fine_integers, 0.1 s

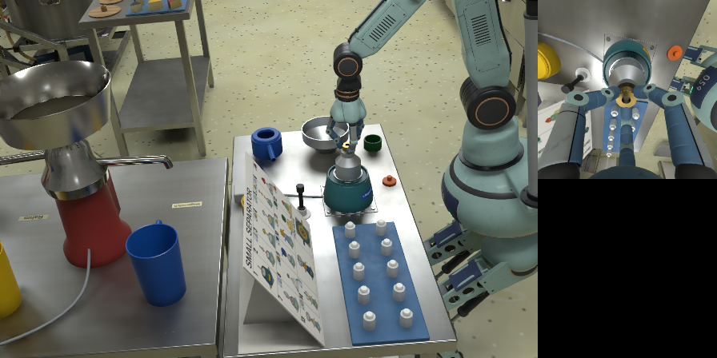R 314 -33 187, 0 0 -100, -94 35 -1, 22, tips 0 -20 145, 16 8 145, -17 8 145. Base. Camera 488 1333 1063, 3 -82 -58, -100 2 -9
31408,-3305,18652,-17955,25772,-91,2159,0,-1972,14511,1622,768,14497,-1695,793,14491,0,0,0

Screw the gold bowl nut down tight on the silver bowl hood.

31565,-3540,18652,-17965,25785,-83,625,0,130,13414,2,-899,13281,-236,-639,13498,-5,6,0
